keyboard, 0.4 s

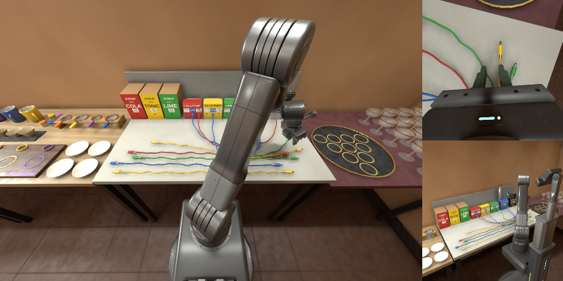R 418 522 508, 39 91 14, 34 0 -94, 27. Base. Head 0 46. Camera 600, 0 72 70, 100 0 0

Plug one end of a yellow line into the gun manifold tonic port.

> d26 f5 s15 e4
